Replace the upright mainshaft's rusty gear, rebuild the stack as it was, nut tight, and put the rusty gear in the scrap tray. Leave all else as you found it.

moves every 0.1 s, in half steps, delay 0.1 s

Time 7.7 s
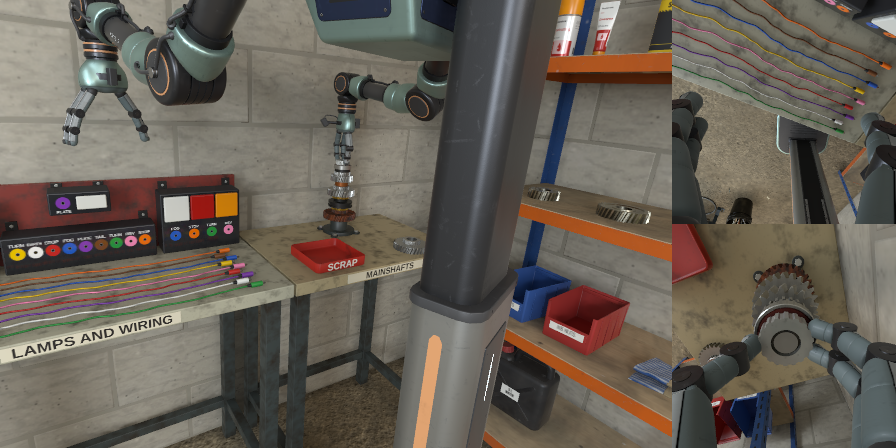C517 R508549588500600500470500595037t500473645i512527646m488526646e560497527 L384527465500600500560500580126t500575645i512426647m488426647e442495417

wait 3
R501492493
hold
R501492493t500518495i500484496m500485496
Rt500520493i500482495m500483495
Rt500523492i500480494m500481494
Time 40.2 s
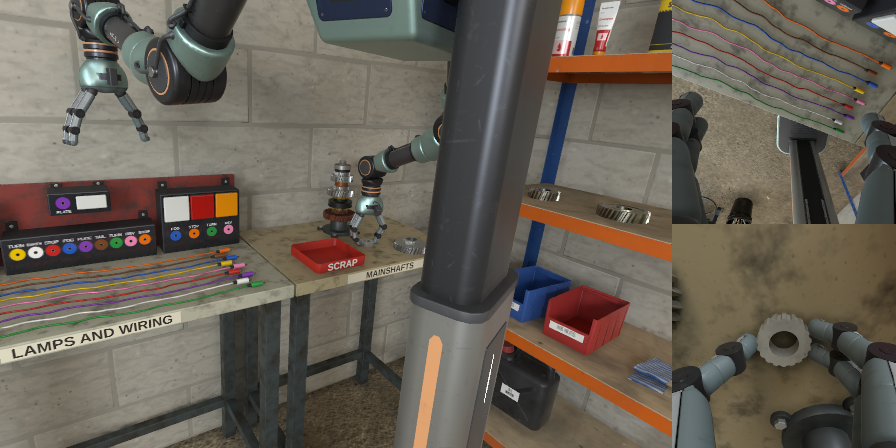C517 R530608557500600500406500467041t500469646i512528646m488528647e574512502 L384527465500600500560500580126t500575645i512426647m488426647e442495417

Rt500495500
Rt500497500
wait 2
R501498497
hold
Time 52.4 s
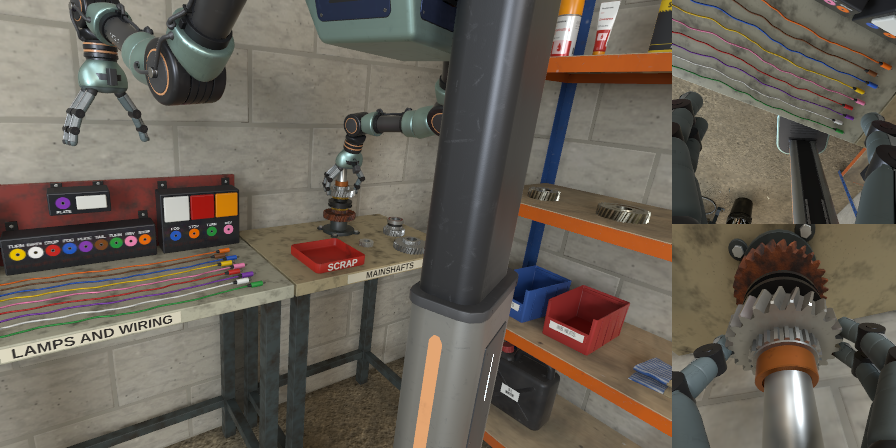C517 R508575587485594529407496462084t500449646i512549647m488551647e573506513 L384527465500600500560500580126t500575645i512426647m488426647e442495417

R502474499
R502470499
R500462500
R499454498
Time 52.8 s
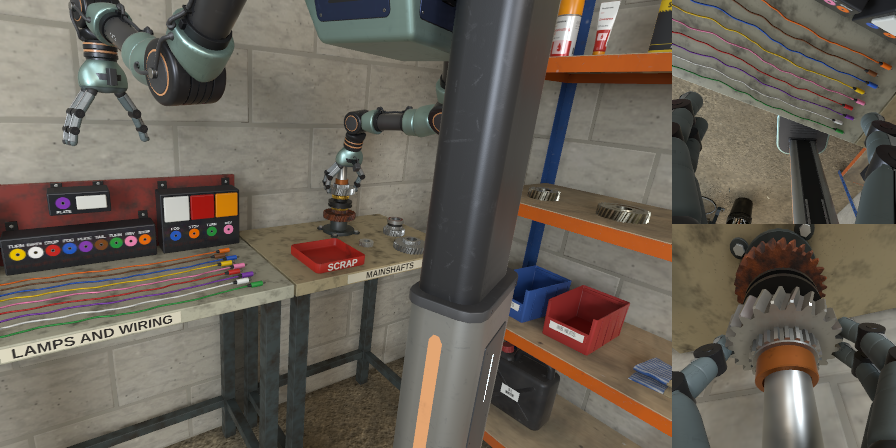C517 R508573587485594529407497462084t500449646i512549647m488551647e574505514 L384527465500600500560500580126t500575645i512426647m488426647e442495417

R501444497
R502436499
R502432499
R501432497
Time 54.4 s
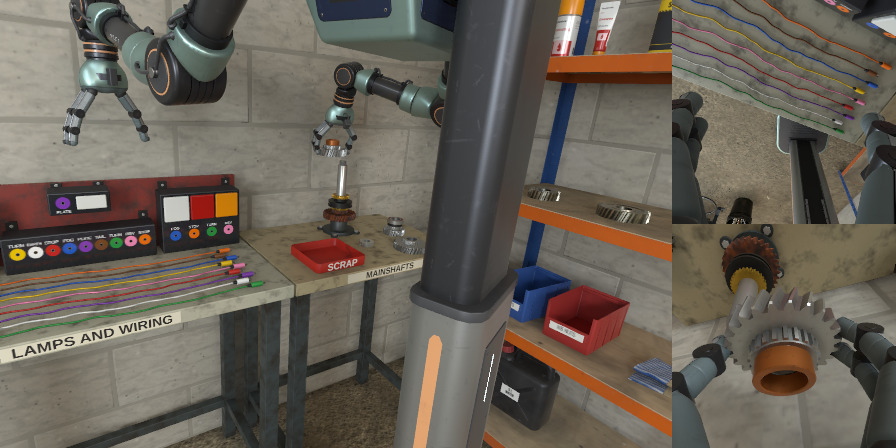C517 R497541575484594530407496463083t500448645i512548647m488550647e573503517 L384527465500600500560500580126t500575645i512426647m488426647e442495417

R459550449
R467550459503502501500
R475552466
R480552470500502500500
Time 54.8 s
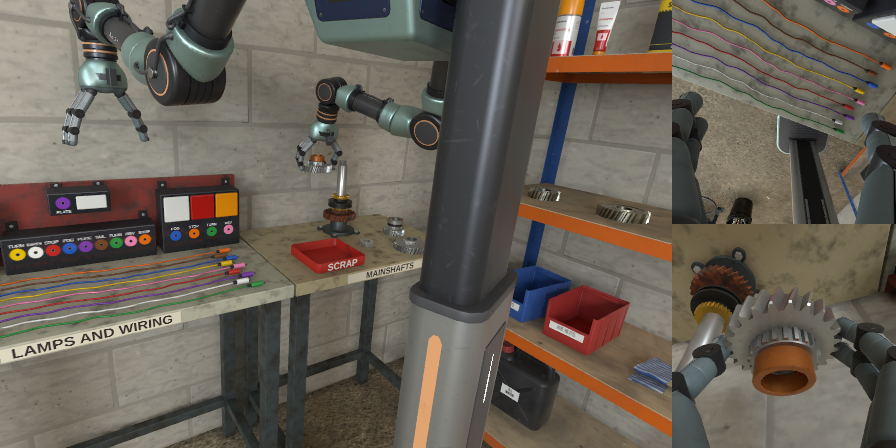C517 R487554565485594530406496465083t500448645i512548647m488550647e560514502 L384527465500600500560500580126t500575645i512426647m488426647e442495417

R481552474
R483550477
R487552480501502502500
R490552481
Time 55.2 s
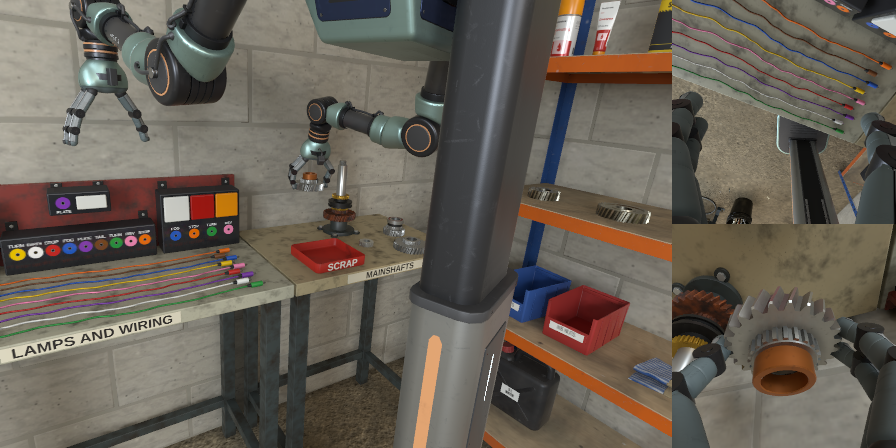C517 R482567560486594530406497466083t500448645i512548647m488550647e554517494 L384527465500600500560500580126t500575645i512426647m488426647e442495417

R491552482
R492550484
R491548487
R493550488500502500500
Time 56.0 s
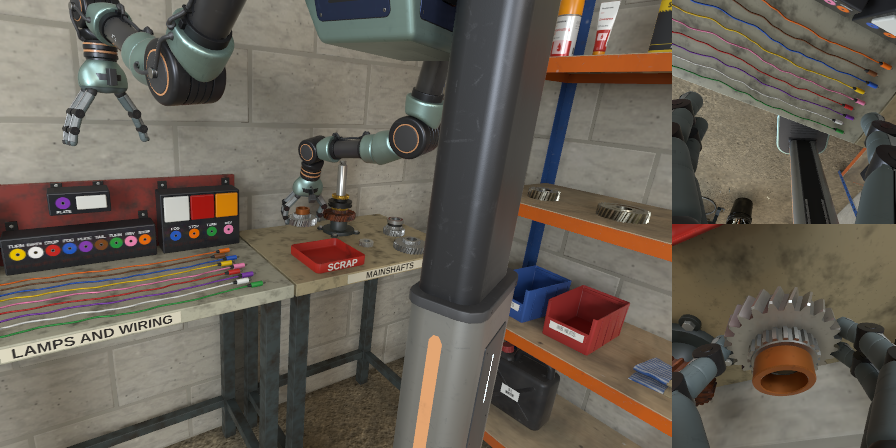C517 R478594555486594530405496468083t500448645i512548647m488550647e547518488 L384527465500600500560500580126t500575645i512426647m488426647e442495417

R501542493
R500534496
R501522497
R501516497t500525498i500480498m500480498
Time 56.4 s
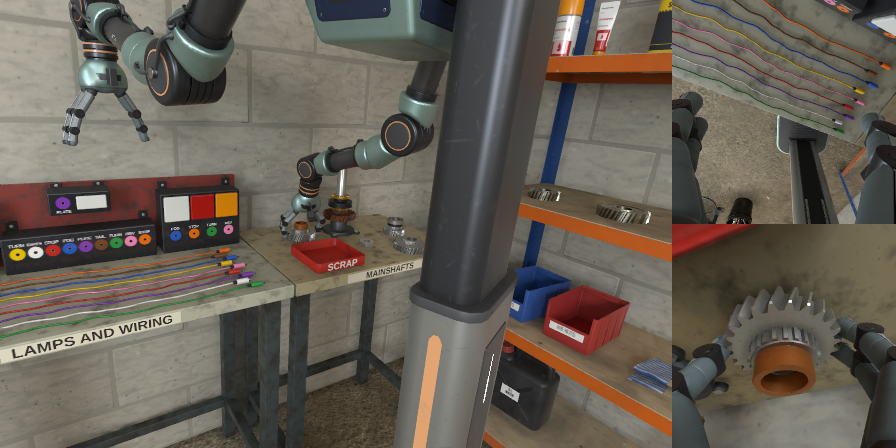C517 R478605555486594530405496468083t500448645i512548647m488550647e542518489 L384527465500600500560500580126t500575645i512426647m488426647e442495417

R503506496t500510500i500492500m500492500
Rt500499500i500501500m500501500
R504500495t500498500i500502500m500502500
Rt500497500i500503500m500503500
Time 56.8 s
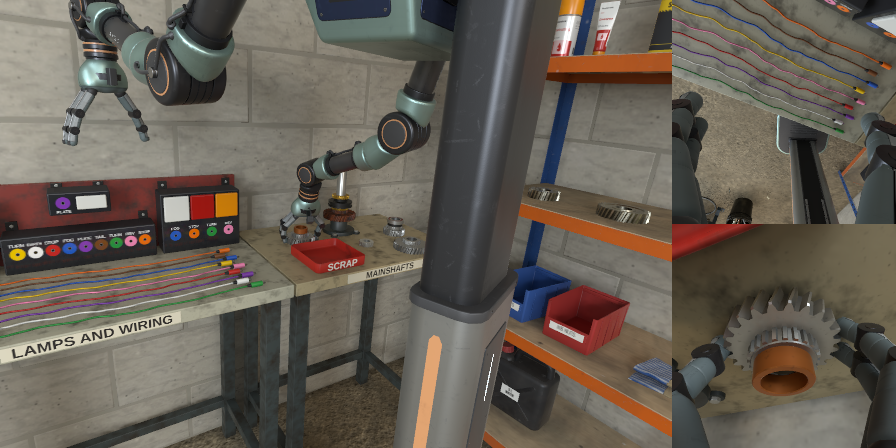C517 R477607555485594530405496468085t500447645i512549647m488550647e541517490 L384527465500600500560500580126t500575645i512426647m488426647e442495417

Rt500497500i500504500m500504500
Rt500493500i500508500m500507500
Rt500496500i500509500m500505500
Ri500508500
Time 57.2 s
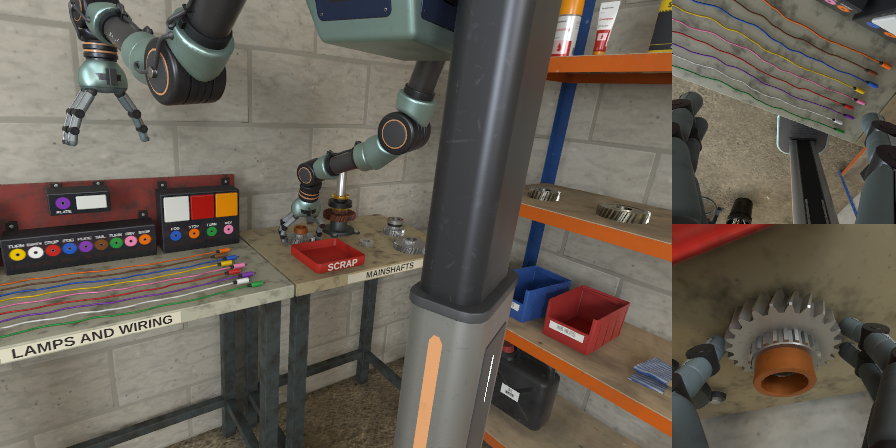C517 R478608555486594530405496468097t500441646i512555647m488556647e541517490 L384527465500600500560500580126t500575645i512426647m488426647e442495417

R502498499i500506500
Rt500501500i500501500
Ri500498500
Ri500497500
hold
Rt500501500i500498500
Rt500498500i500502500m500503500
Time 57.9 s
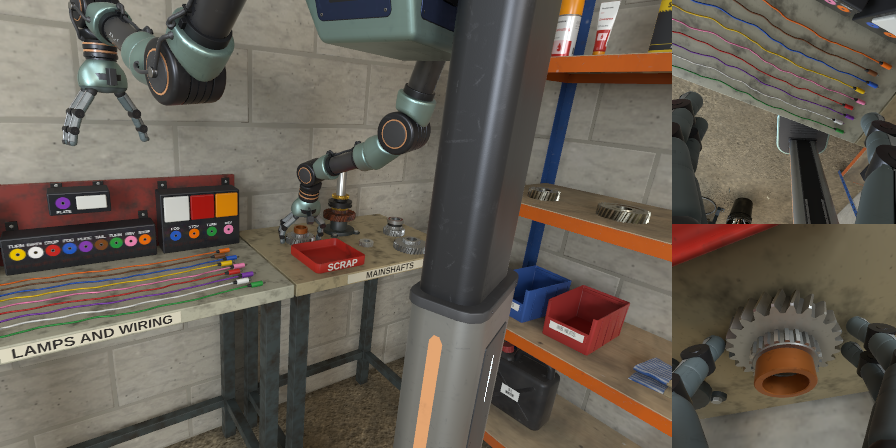C517 R478608555486594530405496468100t500441645i512559647m488557647e540517490 L384527465500600500560500580126t500575645i512426647m488426647e442495417

R503482496t500496500i500503500m500504500
R507460492t500495500m500504500
R519434497503500501500t500497500i500502500
R531414504t500499500
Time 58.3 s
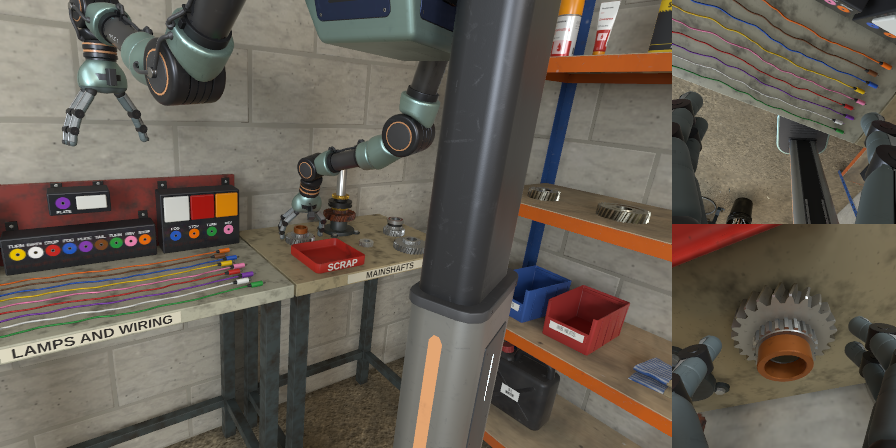C517 R479602554486594530405496468107t500437645i512561647m488561647e543518489 L383528465500600500560500580126t500575645i512426647m488426647e442495417

R543406518502498499500
R548412531502498499500t500505500i500498500m500498500
R555416543502498499500t500513500i500489500m500490500
R562420548504498498500i500488500m500489500
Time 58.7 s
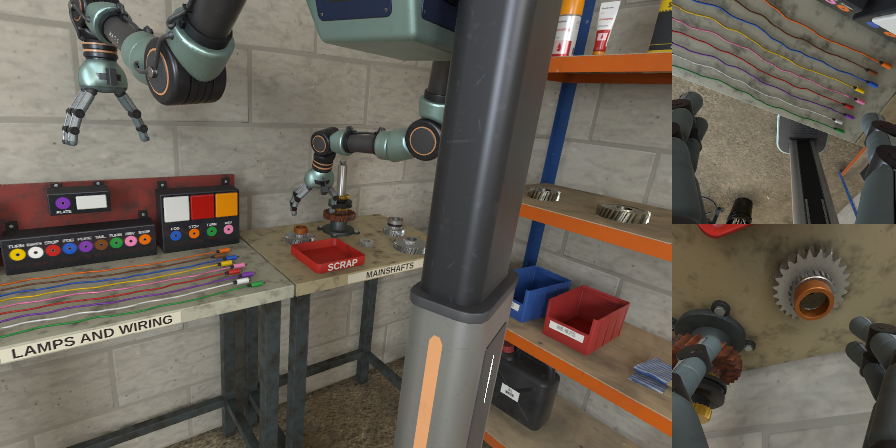C517 R488583559486594532406497467105t500439645i512561647m488561647e556519489 L384527464500600500560500580126t500575645i512426647m488426647e442495417

R569436552504496498500t500509500i500488500m500489500
R576452557504496498500t500505500i500489500m500489500
R571476562504498500500t500503500i500495500m500496500
R562502565504498500500t500505500i500495500m500496500
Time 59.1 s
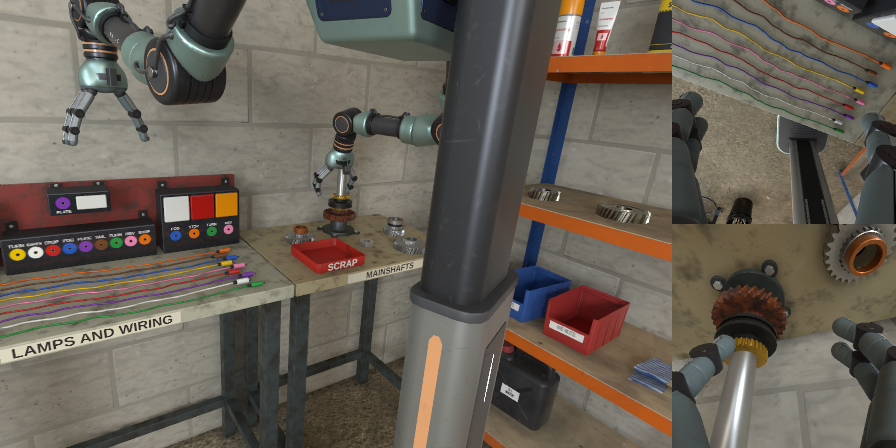C517 R503571571486593534407499464079t500450645i512546647m488547647e573512501 L384527465500600500560500580126t500575645i512426647m488426647e442495417

R537526562t500498500i500499500m500499500
R511536558502498499500t500504500i500492499m500492499
R497534545t500503500i500495500m500495500
R492522527t500512500i500488500m500488500
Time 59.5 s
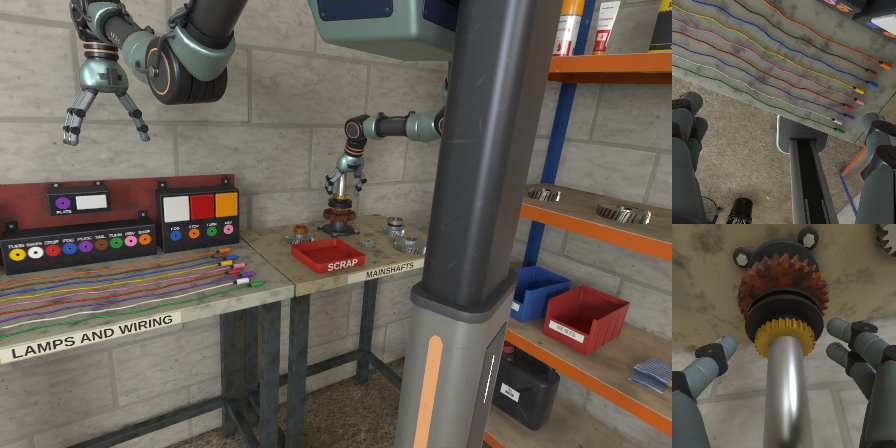C517 R509577585486593535407500463072t500452645i512541646m488543647e575507509 L384527465500600500560500580126t500575645i512426647m488426647e442495417

R494510510t500511500i500488500m500488500
Rt500512500m500488500
R503496496t500511500i500501500m500495500
Rt500505499i500496499m500495499
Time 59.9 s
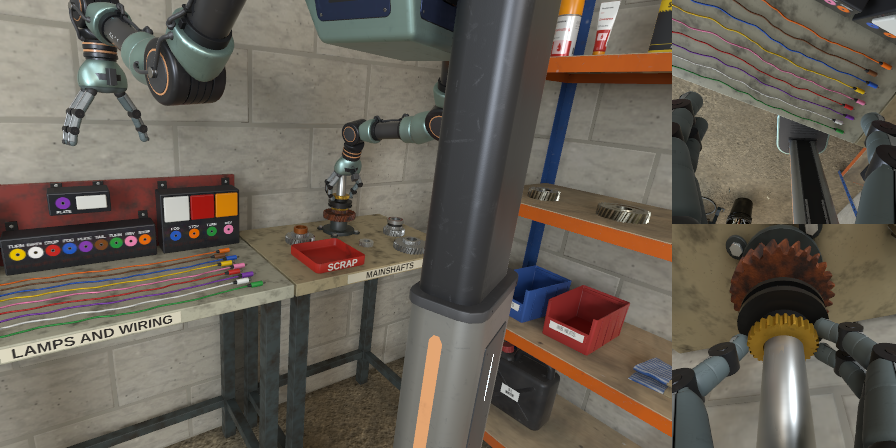C517 R508579587486592535407500463052t500464646i512532647m488533647e571508510 L384527465500600500560500580126t500575645i512426647m488426647e442495417

Rt500514496i500487497m500487497
Rt500522493i500478494m500478494
Rt500523493i500478495m500477494
R501482497t500525492i500477494m500476493
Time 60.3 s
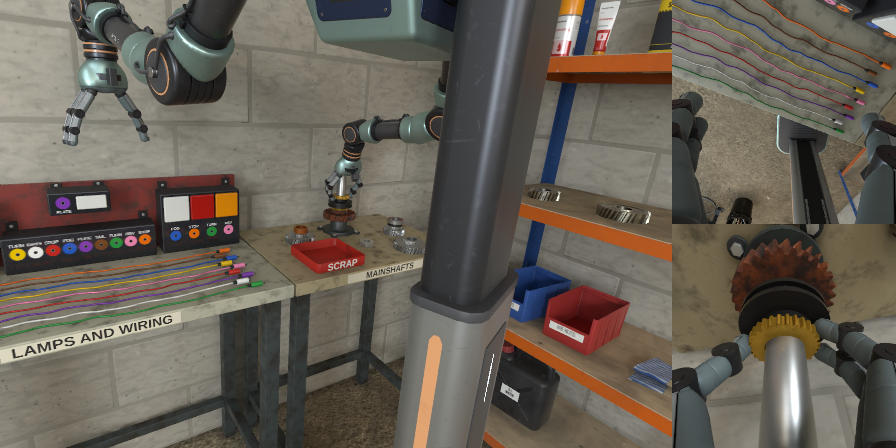C517 R508579587486592535407500463049t500466645i512532646m488533647e571508510 L384527465500600500560500580126t500575645i512426647m488426647e442495417

R502466499m500476494
R502444499
R502424499
R504408498
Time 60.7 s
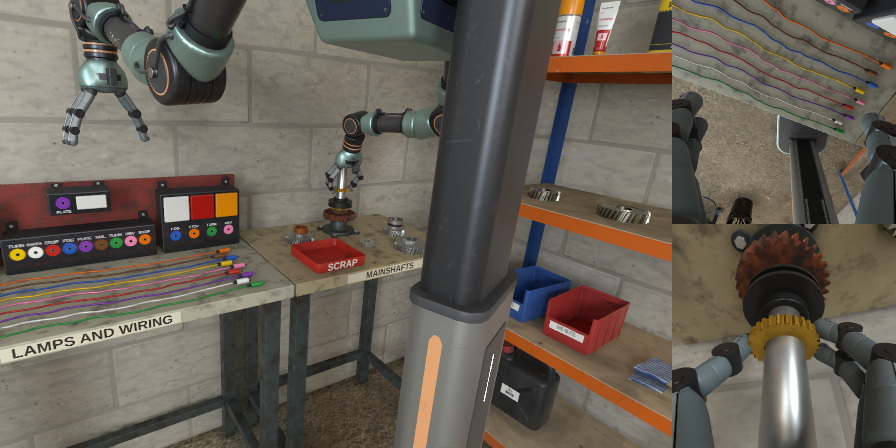C517 R508571587486592535407500463049t500466645i512531646m488533647e573507512 L384527465500600500560500580126t500575645i512426647m488426647e442495417

R502398499
R502404499
R501410497
R496420493
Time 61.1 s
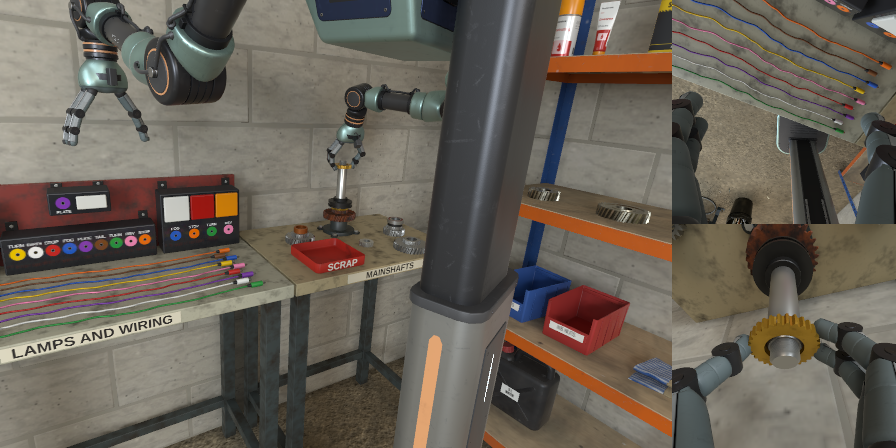C517 R508552587486592536407500463049t500466645i512531646m488532647e580499518 L384527465500600500560500580126t500575645i512426647m488426647e442495417

R487430484
R470460466500498500500
R457498448500494500500
R445528436500492500500
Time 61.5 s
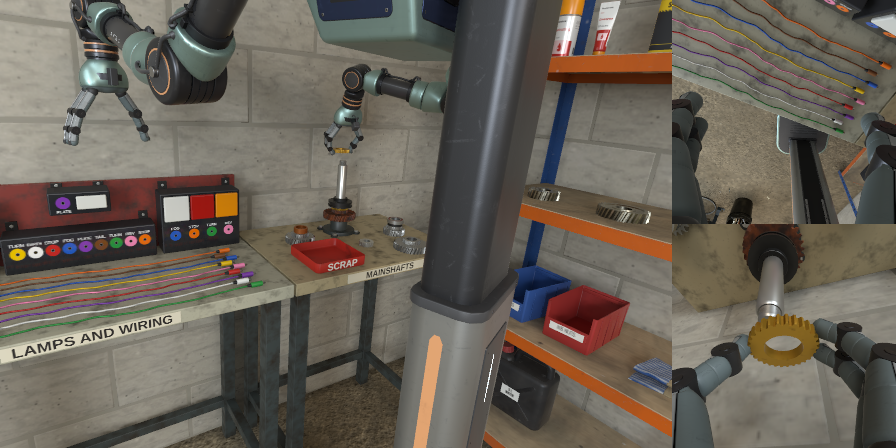C517 R504541583486592535408500462049t500466645i512531646m488532647e581496522 L384527465500600500560500580126t500575645i512426647m488426647e442495417

R438544431500492500500
R441556432500492500500
R446562438501490502500
R451570442501490502500
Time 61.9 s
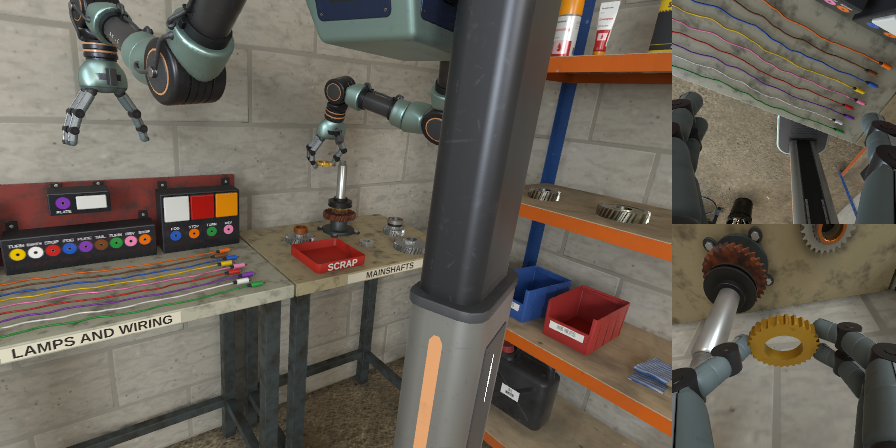C517 R491552569483593534410500456049t500466645i512531646m488532647e568510508 L384527465500600500560500580126t500575645i512426647m488426647e442495417

R456576447500490500500
R462582454500490500500
R468590461500492500500
R478594471500494500500
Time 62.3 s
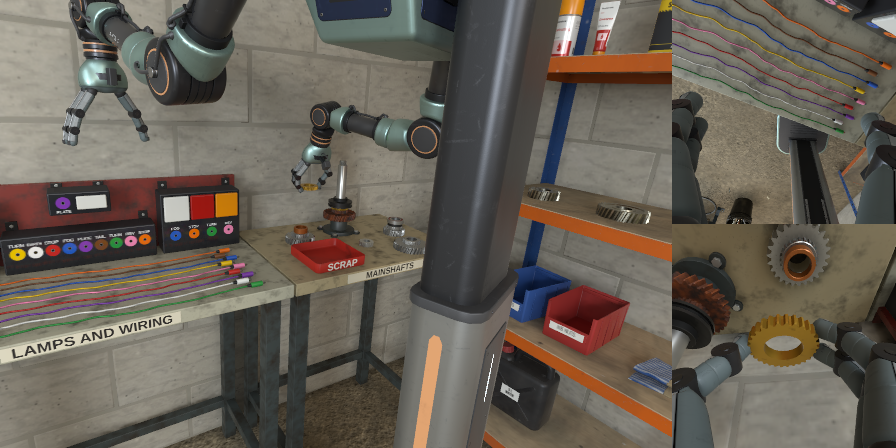C517 R481570559481593533414500450049t500466645i512531646m488532647e558518493 L384527465500600500560500580126t500575645i512426647m488426647e442495417

R485598481501496502500
R492590489
R499576494
R500552496500500500500
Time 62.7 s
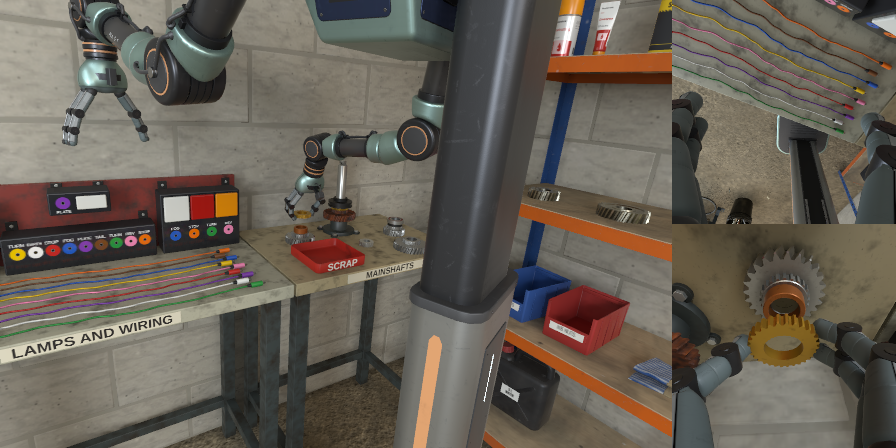C517 R478590555480592533415500448049t500466645i512531646m488532647e551519487 L384527465500600500560500580126t500575645i512426647m488426647e442495417

R503534496t500522494i500482496m500481495
R502514499t500509499i500492499m500492499
R502506499t500499500i500501500m500501500
R502498499t500498500i500502500m500502500
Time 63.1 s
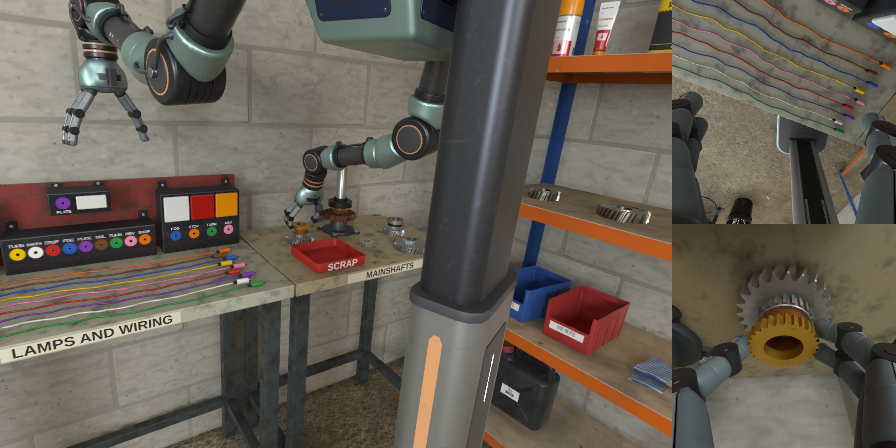C517 R478597555480592532415500447050t500465645i512531646m488533647e549519487 L384527465500600500560500580126t500575645i512426647m488426647e442495417

Rt500498500i500503500m500503500
Rt500497500i500504500m500504500
Rt500494500i500507500m500506500
Rt500495500
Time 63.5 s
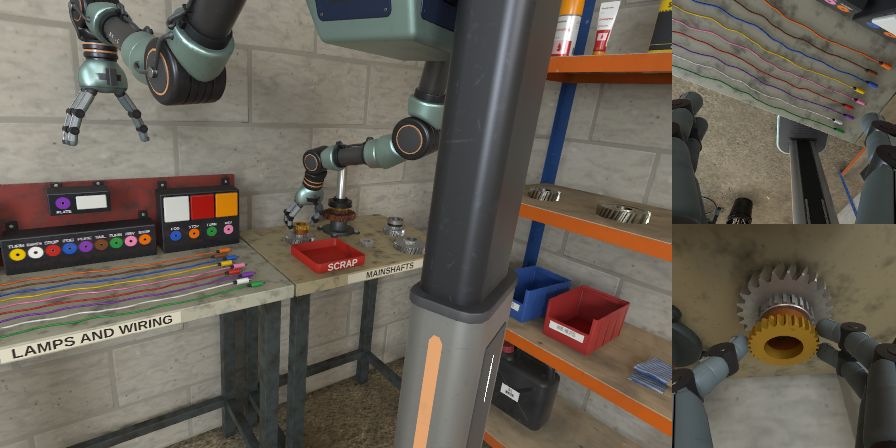C517 R478597555480592532415500448057t500462645i512535646m488536647e549519487 L384527465500600500560500580126t500575645i512426647m488426647e442495417

Rt500498500
hold
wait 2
R507478492t500494500i500507500m500507500
R515458485t500486500i500515500m500514500
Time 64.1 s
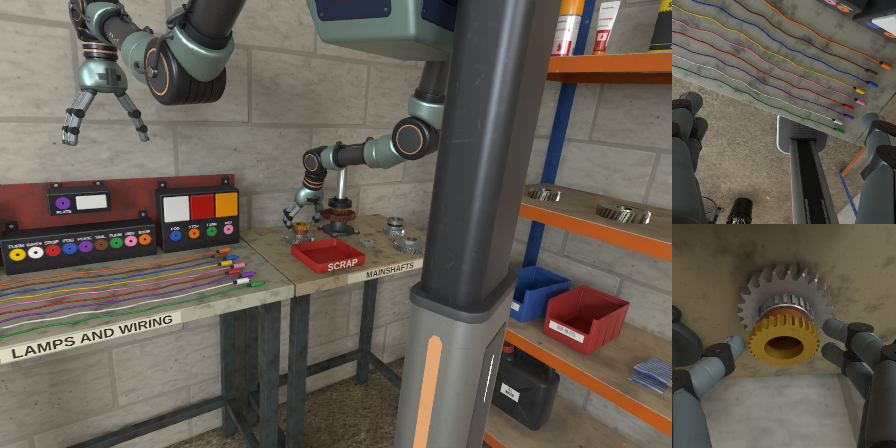C517 R478597555480592532415500448064t500458645i512540646m488540647e549519487 L384527465500600500560500580126t500575645i512426647m488426647e442495417

R539446479500502500500
R564444475502506499500i500509500
R585454477503510501500
R600468487503514501500
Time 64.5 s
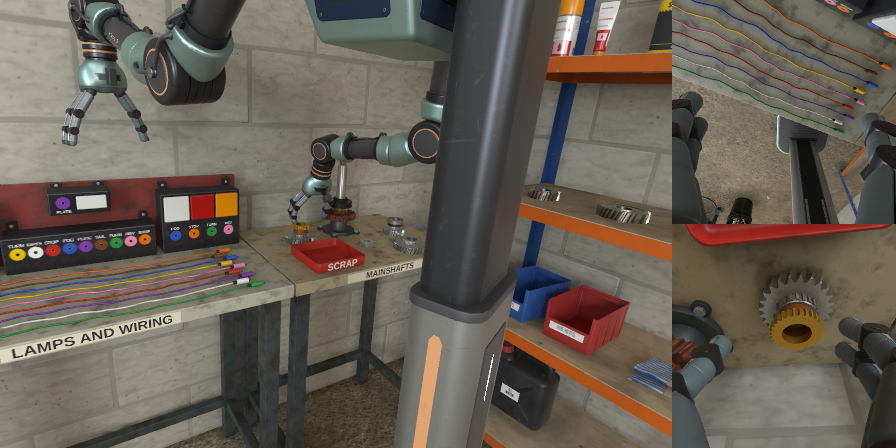C517 R486587551481592533414500449090t500446645i512553647m488553647e560520483 L383527465500600500560500580126t500575645i512426647m488426647e442495417

R602474513502514499500
R592476541502514499500
R572482566502514499500
R546492582502512499500
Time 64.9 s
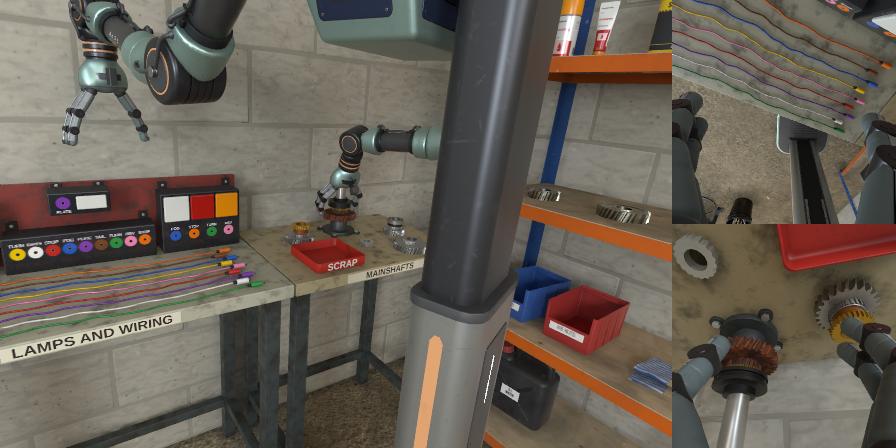C517 R505582552484592536410501457092t500445645i512554647m488554647e581514488 L384527464500600500560500580126t500575645i512426647m488426647e442495417

R517504595
R495514600502504499500
R482520589
R479518570t500507500i500496500m500497500
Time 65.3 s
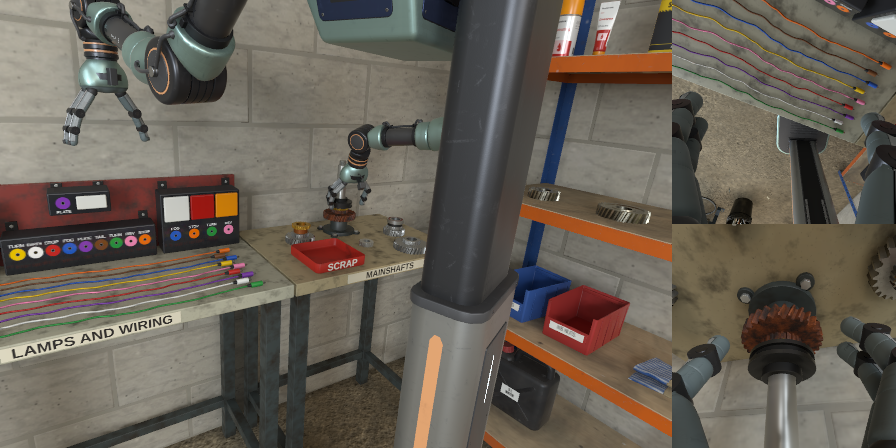C517 R512582574487591538407502464092t500445645i512554647m488554647e579510501 L384527465500600500560500580126t500575645i512426647m488426647e442495417

R483514552t500515500i500488500m500489500
R489508531t500513500
R495502512i500489500m500489500
Rt500498500i500499500m500497500
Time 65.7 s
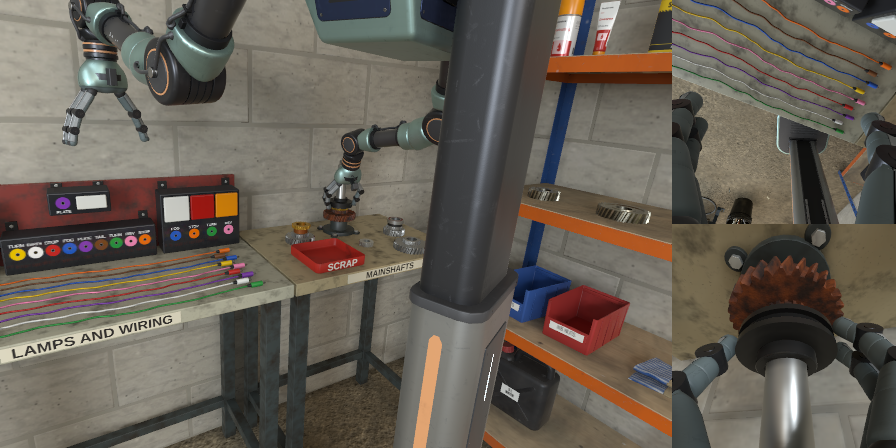C517 R509586587487592538407502464076t500454645i512546647m488548647e568510508 L384527465500600500560500580126t500575645i512426647m488426647e442495417

Rt500510500i500491500m500490500
Rt500521498i500483499m500482499
Rt500525496i500481498m500480498
Rt500528495i500478497m500477497
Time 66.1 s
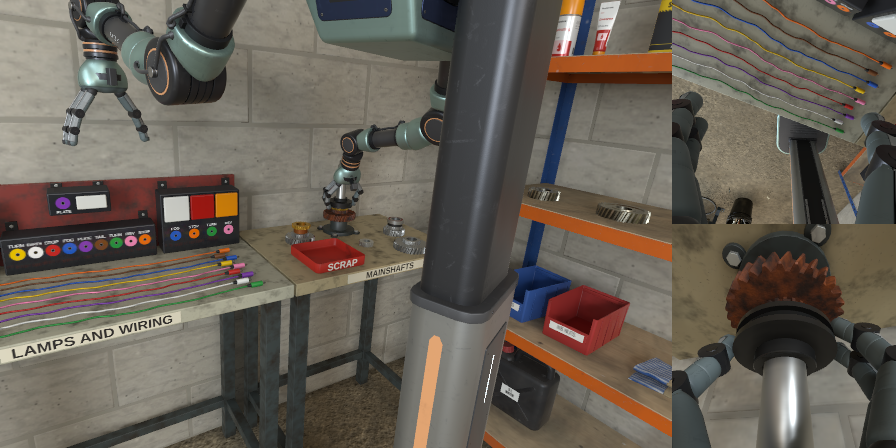C517 R508586587487591538407502464075t500454646i512545647m488547647e567510508 L384527464500600500560500580126t500575645i512426647m488426647e442495417

Rt500528495i500477497m500476497
R500494500
R500490500
R500484500
R500480500
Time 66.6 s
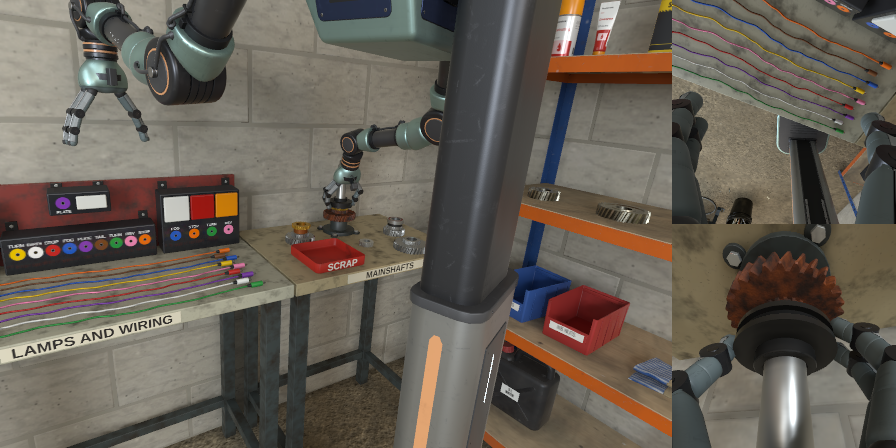C517 R508586587488592538407502464073t500455646i512544647m488546647e568510508 L384527465500600500560500580126t500575645i512426647m488426647e442495417

R500472500
R500462500
R500446500
R500432500
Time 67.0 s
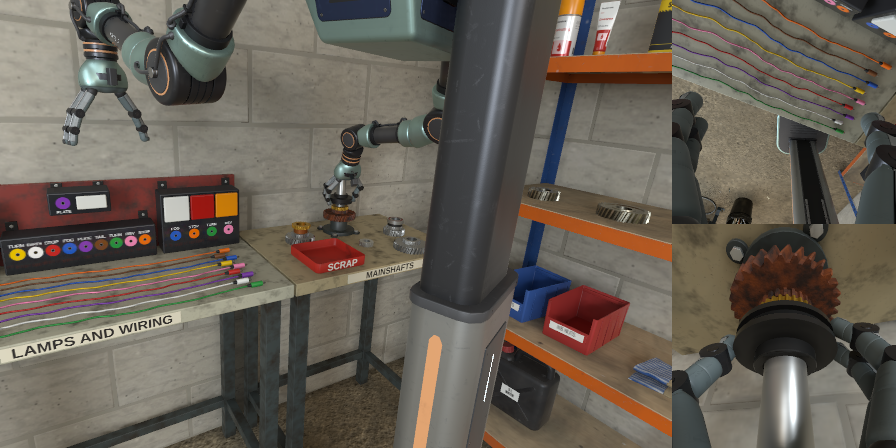C517 R508581587488592538407502464073t500455646i512544647m488546647e570510508 L384527465500600500560500580126t500575645i512426647m488426647e442495417

R500410500
R500396500
R500394500
R500394500
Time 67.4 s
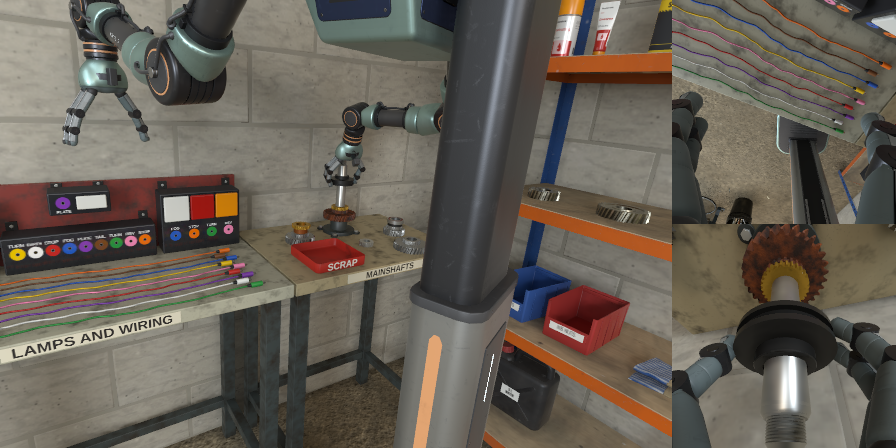C517 R508564587488592538407502464073t500455646i512544647m488546647e576505512 L384527465500600500560500580126t500575645i512426647m488426647e442495417

R500398500
R501406497
R508422489503502501500
R516438471500504500500
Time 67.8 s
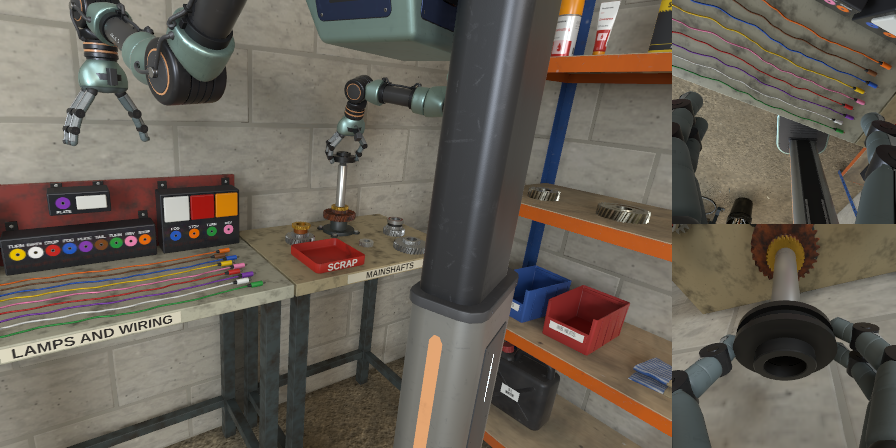C517 R509548587487591538407502464073t500455646i512544647m488546647e582497520 L384527465500600500560500580126t500575645i512426647m488426647e442495417

R534468445500510500500
R551492425502514499500
R559520414500518500500
R555538416501520502500
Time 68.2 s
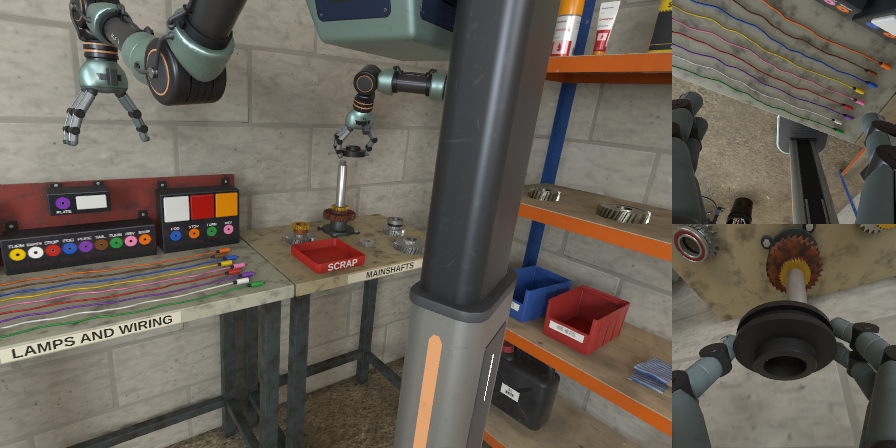C517 R517542575491591540404503472073t500455646i512544647m488546647e595486522 L384527465500600500560500580126t500575645i512426647m488426647e442495417

R548560429500520500500
R539576441500518500500
R530588454500518500500
R522590465500516500500
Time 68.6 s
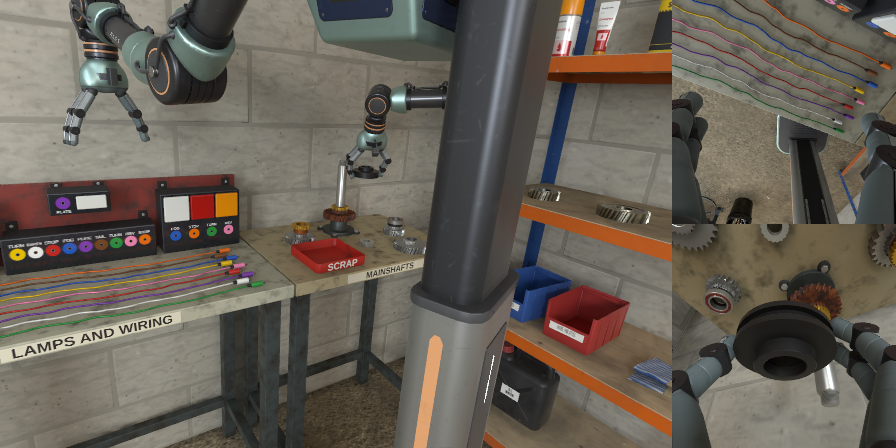C517 R527557562496591541401502486073t500455646i512544647m488546647e603488513 L384527465500600500560500580126t500575645i512426647m488426647e442495417

R514590475500512500500
R510588481500510500500
R506588486500508500500
R505590488500506500500
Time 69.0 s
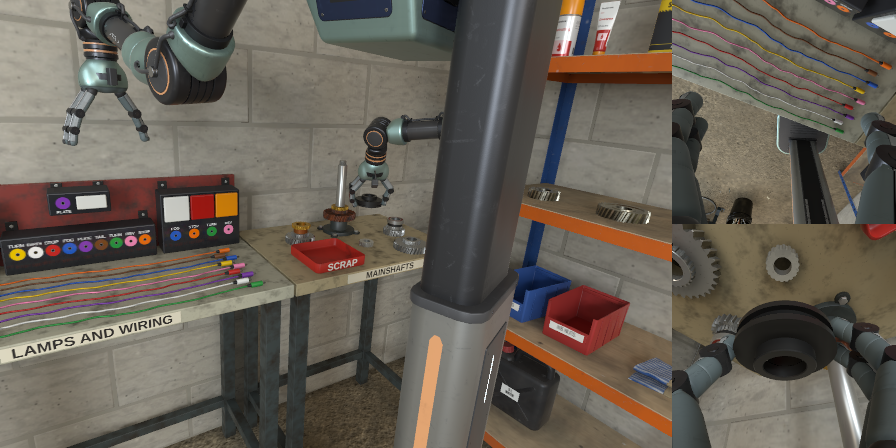C517 R530579557500591541400502496073t500455646i512544647m488546647e597504495 L384527465500600500560500580126t500575645i512426647m488426647e442495417

R502586492
R502584492500502500500
R500566496
R500546496
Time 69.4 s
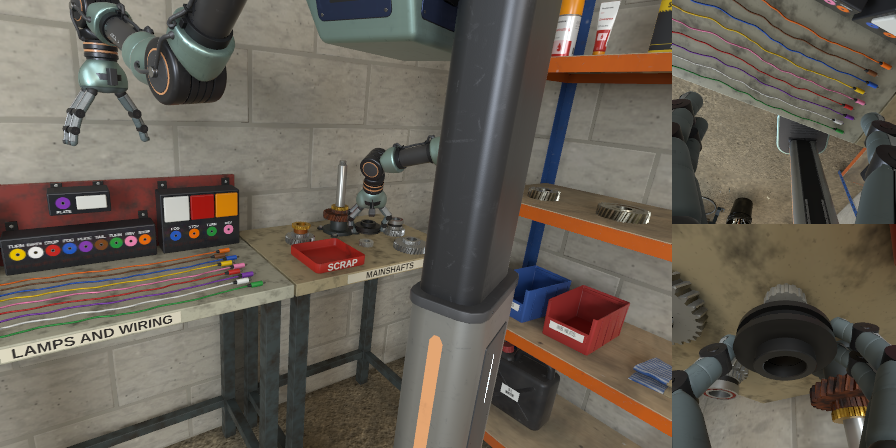C517 R530599556502592540400503499073t500455646i512544647m488546647e587512486 L384527465500600500560500580126t500575645i512426647m488426647e442495417

R500528496
R503516496t500521497i500483498m500482498
R503506496t500507500i500494500m500494500
R501498497t500499500i500501500m500501500
